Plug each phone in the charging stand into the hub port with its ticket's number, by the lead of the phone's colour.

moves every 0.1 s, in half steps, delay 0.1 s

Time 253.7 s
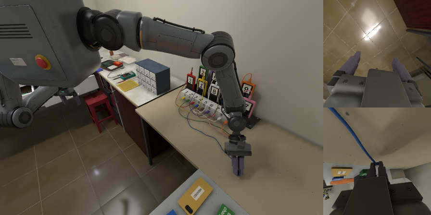C539 R571665333499578437599495491012e539544370 L329656457500600500599500483094e331606367

R492460597531518486500
R489464604531518486500
R490464606531518486500
R493462606531516486500
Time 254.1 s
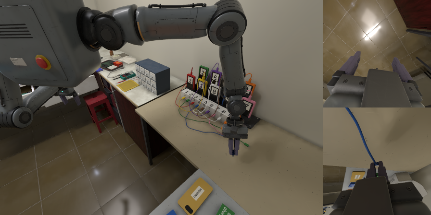C539 R570655353501590456596488477012e540525370 L329656457500600500599500483094e331606367

R496456604531516486500
R498452600531516486500
R502448598531516486500
R505444599531516486500
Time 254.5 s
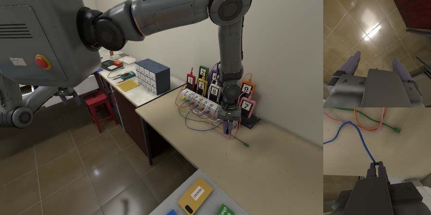C539 R569646376508597478591484462012e538512367 L329656457500600500599500483094e331606367

R506442598531518486500e484462472
R507442595531518486500
R509442594531516486500
R514446596531516486500
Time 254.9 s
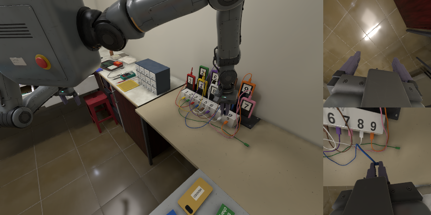C539 R571633397517598499583485446012e534503362 L329656457500600500599500483094e331606367

R523456595531516486500
R532466595531516486500
R544480592531516486500
R554492589530516485500
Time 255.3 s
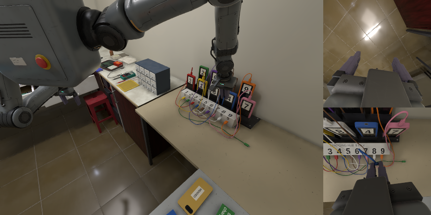C539 R576623418529594519574491433012e533502359 L329656457500600500599500483094e331606367

R555504579527514487500
R550510566522512490500
R543516549516508491500
R533520536510504494500
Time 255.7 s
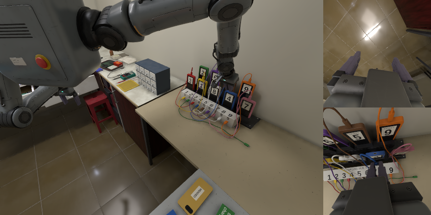C539 R588623436541585533566498425012e537512362 L329656457500600500599500483094e331606367

R522518522505502497500
R511512510
R504506502
hold
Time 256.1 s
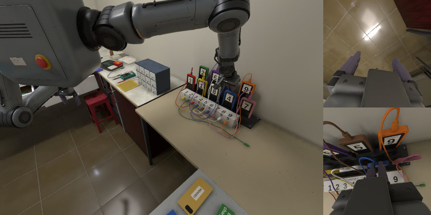C539 R593627441544582536564500423012e539518365 L329656457500600500599500483094e331606367

R500502500
hold
hold
R500506500502502499500
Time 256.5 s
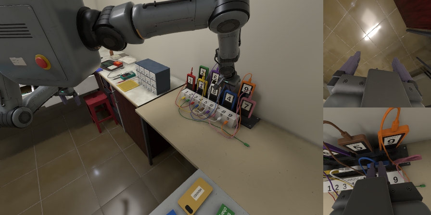C539 R593627441544582536564500423012e539518366 L329656457500600500599500483094e331606367

R500512500
R500514500
R500512500
R499512498499500503500
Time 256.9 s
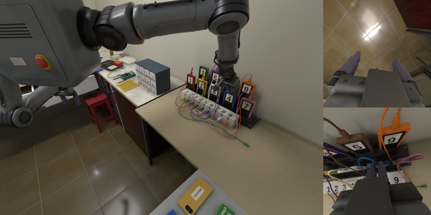C539 R593629441544582537563500423012e539520366 L329656457500600500599500483094e331606367

R496514498
R495514496
hold
hold
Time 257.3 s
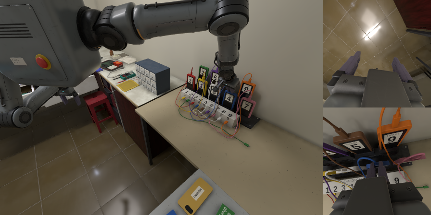C539 R593631441544582537563501423012e539521367 L329656457500600500599500483094e331606367

hold
R491518496496498505500
R487528494494498506500
R484532493492498507500
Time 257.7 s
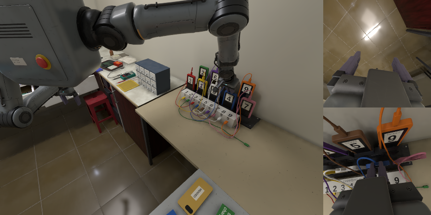C539 R593631441543582537564501423012e539521367 L329656457500600500599500483094e331606367

R481538490
R478538490493500508500
R480536489493500508500
R490518494498500504500
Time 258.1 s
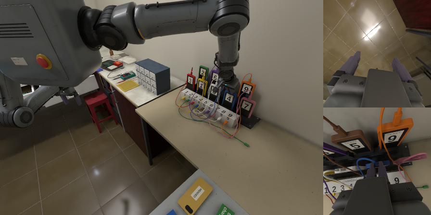C539 R593632441544582536563500423012e539521367 L330656457500600500599500483094e331606367

R500502500500500500500
R504498502502500499500
hold
hold
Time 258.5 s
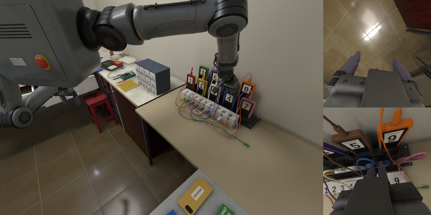C539 R593632441544582537564500423012e539521367 L329656457500600500599500483094e331606367

hold
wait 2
R501498502500500500510
R501498502500500500507
hold
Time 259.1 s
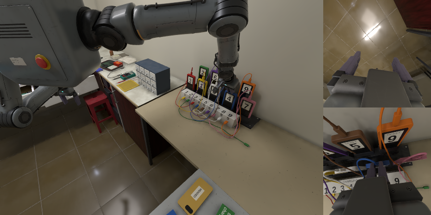C539 R594632441544582537563500423012e539521367 L329656457500600500599500483094e331606367

hold
hold
hold
hold
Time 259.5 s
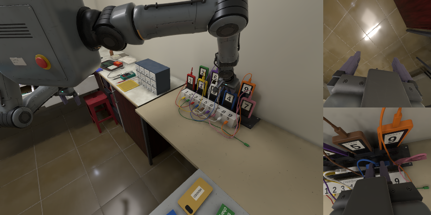C539 R594631442544582537563500423019e539521367 L329656457500600500599500483094e331606367

hold
R495490496
R490478487
R482466473494496501500
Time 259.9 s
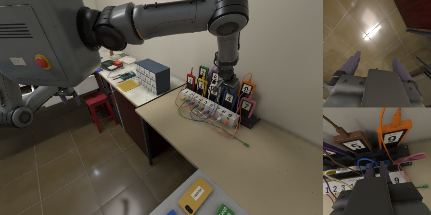C539 R593630441544582537564500423019e539520367 L329656457500600500599500483094e331606367

R476460459488490503500
R475468445480482502500
R477484437474478503500
R482498437471478503500
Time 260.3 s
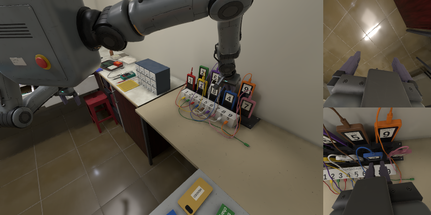C539 R588623431540586531571493430019e536510362 L329656457500600500599500483094e331606367

R486508441471476503500
R489512442471476503500
R492514442471478503500
R492514442471478503500
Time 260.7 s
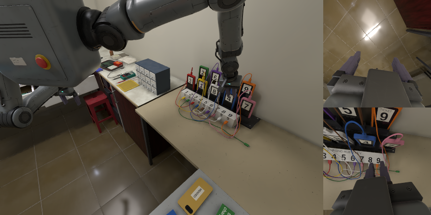C539 R584624418533592519582481446019e534504361 L329656457500600500599500483094e331606367

R492514442471476503500
R492514442471476503500
R493514444471476503500
R495516447473478502500
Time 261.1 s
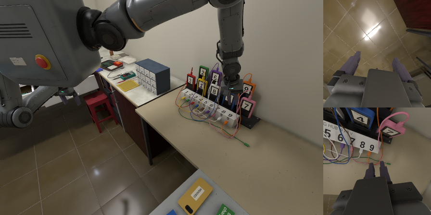C539 R582627405529596504591474467019e534502363 L329656457500600500599500483094e331606367

R499520450473478502500
R501522453471476503500
R503524457471476503500
R508528463471478503500
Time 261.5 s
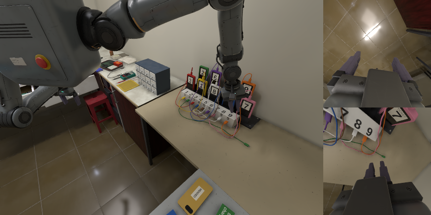C539 R582632394528595489595471490019e536504367 L329656457500600500599500483094e331606367

R510532466471478503500
R515534470471476503500
R520538475470476501500
R523542480472476500500
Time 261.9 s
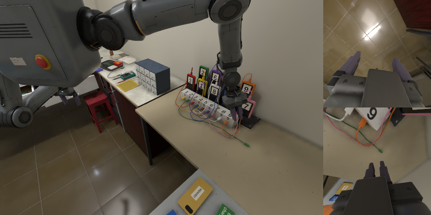C539 R585639387529592473596474513019e538512370 L329656457500600500599500483094e331606367

R525544483473476502500
R526544485471478503500
R524546486471478503500
R521546488472476500500
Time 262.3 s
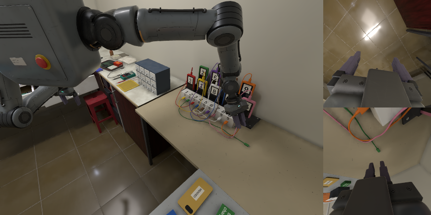C539 R590649383532586460592482535019e540529373 L329656457500600500599500483094e331606367

R522546490472476500500
R520546491473478502500
R517542493475478501500
R513534495478482501500
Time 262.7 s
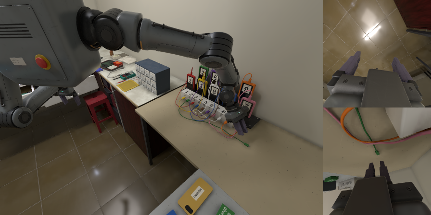C539 R594659380539577449585493553019e539548375 L329656457500600500599500483094e331606367

R510528497482486501500
R508520498488490500500
R504512500495494499500
hold
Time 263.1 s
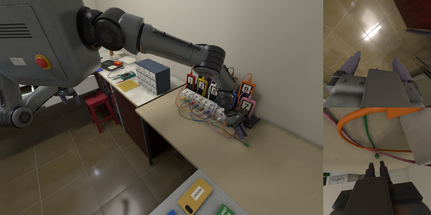C539 R596664379543571444579500561019e536559380 L329656457500600500599500483094e331606367

R502500499500498500500
hold
hold
R502506496
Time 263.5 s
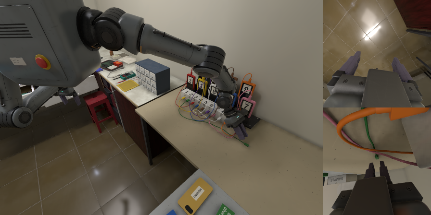C539 R597665379544571444578500562019e536559380 L329656457500600500599500483094e331606367

R508512490500502500500
R514520485
R517526481500502500500
R517524481
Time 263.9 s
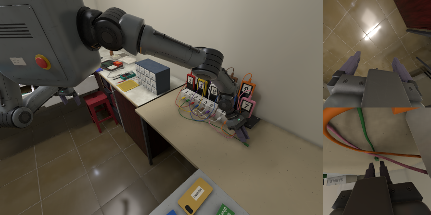C539 R599668377543571444579501561019e535562380 L329656457500600500599500483094e331606367

R513522483
R512516488
R508510493502500499500
hold
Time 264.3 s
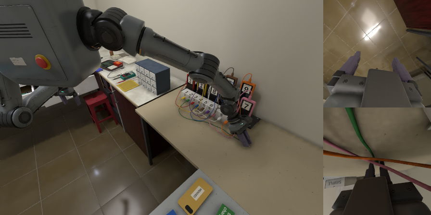C539 R601672373543571444579500561018e533567382 L329656457500600500599500483094e331606367

R502504496
hold
hold
R502504496499500498482
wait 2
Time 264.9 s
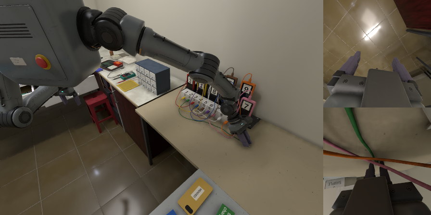C539 R601672374543571444579500561018e533566382 L329656457500600500599500483094e331606367

hold
hold
hold
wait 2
R494498490
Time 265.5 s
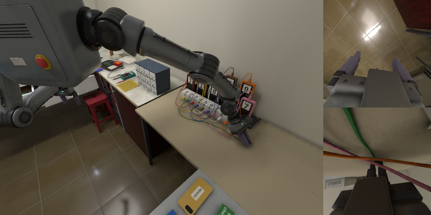C539 R602672373543570444579500561012e533567382 L329656457500600500599500483094e331606367

R483490482
R463486468
R443484457
R421488449
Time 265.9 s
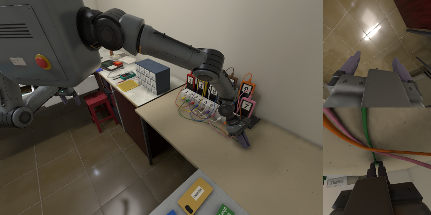C539 R596670368544570444579499561012e535562377 L329656457500600500599500483094e331606367

R410494446
R403496448501502502500
R399494457504504500500
R398490483511508498500
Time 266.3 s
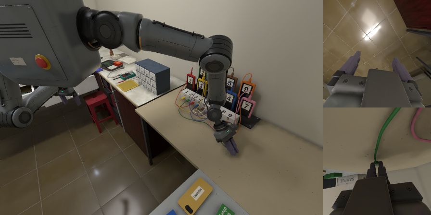C539 R575668358543571444580499561012e538550371 L329656457500600500599500483094e331606367

R397488509516512500500
R406484541522518499500
R414480564527520498500
R424474579530520499500
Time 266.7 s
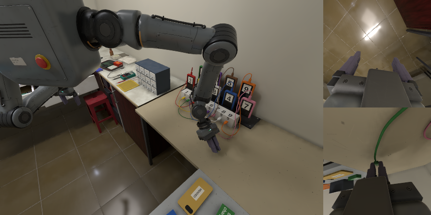C539 R554665362539578451585489551012e539542370 L329656457500600500599500483094e331606367

R430470587531522498500
R440468591531522498500
R448464593530520499500
R454458592529520497500
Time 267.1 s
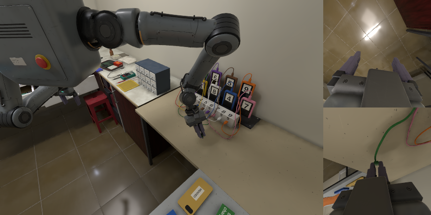C539 R539658381534587464592478533012e540536372 L329656457500600500599500483094e331606367

R458454594530522496500
R461454597530522496500
R463454596530520499500
R469452597530520499500
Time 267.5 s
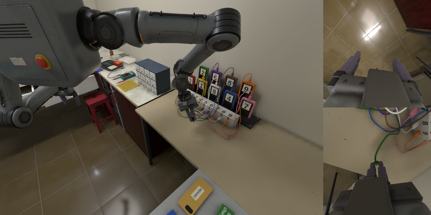C539 R531648403532592479595470512012e540533373 L329656457500600500599500483094e331606367

R480450600530522496500
R491450600530522496500
R501448601531520498500
R513448601531520498500
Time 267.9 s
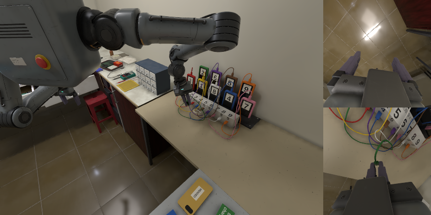C539 R527637424532595496594467489012e541535375 L329656457500600500599500483094e331606367

R523446600530520496500
R527446598530520496500
R527448598530520496500
R529448597530520496500
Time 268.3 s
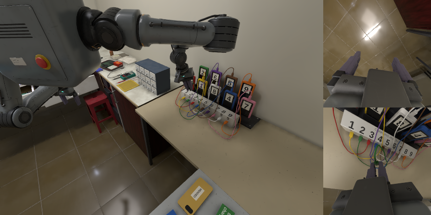C539 R533625446535593512590470468012e541537376 L329656457500600500599500483094e331606367

R530446598530522496500
R531448597530522496500e499522531
R534450598530520496500e498512536
R540456600530520496500
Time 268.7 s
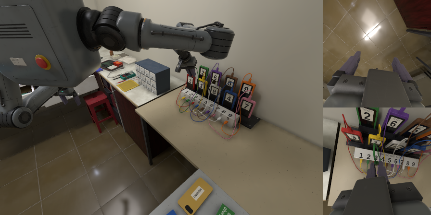C539 R540613468541587527582478447012e540544382 L329656457500600500599500483094e330606367

R545468597530520496500
R551482595532520495500
R558494591530520496500
R558504580527518498500
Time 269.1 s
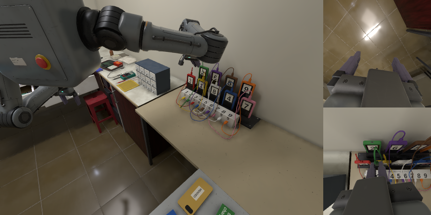C539 R551607489548579538572489431012e538550390 L329656457500600500599500483094e330606367

R553510567524514498500
R541518550517510497500
R531520533510506497500
R519520521506502499500
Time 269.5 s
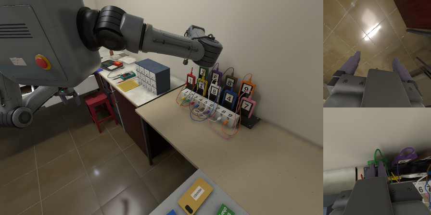C539 R561610502554572544564499423012e536555395 L329656457500600500599500483094e331606367

R511516510
R504508502
hold
hold
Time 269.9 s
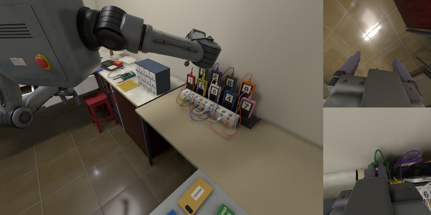C539 R563612504554571545564500423012e535557396 L329656457500600500599500483094e331606367

R502508499500502500500
R503516501
R501516502501502497500
R500514500
R498514497498500501500
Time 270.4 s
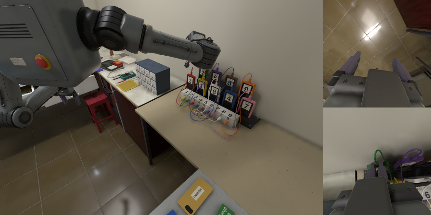C539 R564615504555570545563500422012e535558396 L329656457500600500599500483094e331606367

R498516497497498502500
R498516497
R495516496
hold
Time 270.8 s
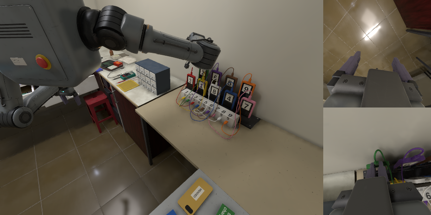C539 R564616504555570545563500423012e535558396 L329656457500600500599500483094e331606367

hold
R493528492494500506500
R491540489492498507500
R489546485490498506500
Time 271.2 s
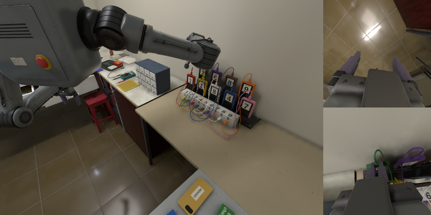C539 R564616504555570545563500422012e535559396 L329656457500600500599500483094e331606367

R487546486490498506500
R486548485488498507500
R487544486490498506500
R494522494495500503500
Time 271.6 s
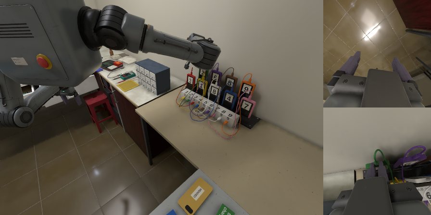C539 R564617504555571544563499423012e535559396 L330656458500600500599500483094e331606367

R500502500500500500500
R504498502502500499500
hold
hold
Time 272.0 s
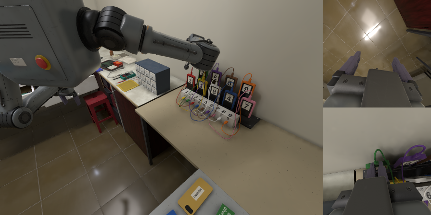C539 R564617504555570545563499423012e535559396 L329656457500600500599500483094e330606367

hold
hold
hold
R500498500500500500510
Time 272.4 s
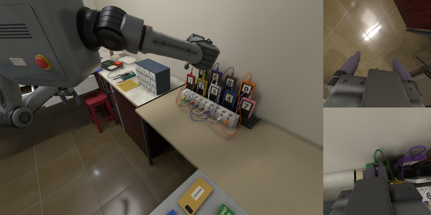C539 R564617504555570545563500423012e535559396 L329656457500600500599500483094e331606367

R500498500500500500507
hold
hold
hold
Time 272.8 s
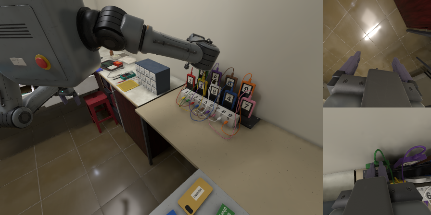C539 R564617504555571545563500423020e535559396 L329656457500600500599500483094e331606367

R500500500
hold
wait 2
R495494496500500500527
R490486492
